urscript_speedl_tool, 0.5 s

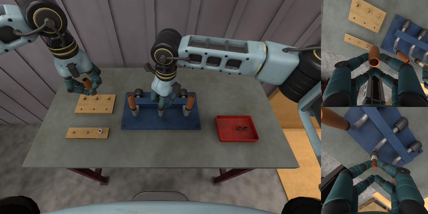R 16 452 319, 0 100 0, 68 0 73, 5, tips 18 -10 130, 19 11 131, -19 5 128, -19 -5 128. L -226 371 314, 0 100 0, 92 0 38, 16, tips 18 16 129, 19 -16 130, -19 -5 126, -19 5 126. Base. Head 0 57. Camera 635, 0 84 55, 100 0 0

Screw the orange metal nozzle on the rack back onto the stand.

speedl(in_tool([0.019, -0.032, 0.001, 0.00, -0.01, 2.09]), a=5) # right
rq_move(255) # right
set_thumb([0.001, 0.006, -0.005]) # right
set_index([0.000, -0.007, -0.009]) # right
set_middle([0.000, -0.008, -0.009]) # right
set_ring([0.000, 0.007, -0.009]) # right
speedl(in_tool([0.000, 0.000, 0.000, 0.00, 0.00, 0.00]), a=5) # left
rq_move(253) # left
set_thumb([0.000, 0.000, 0.000]) # left
set_index([0.000, 0.000, 0.000]) # left
set_middle([0.000, 0.000, 0.000]) # left
set_ring([0.000, 0.000, 0.000]) # left
set_base([0.000, 0.000, 0.000])
set_head([0.00, 0.00])
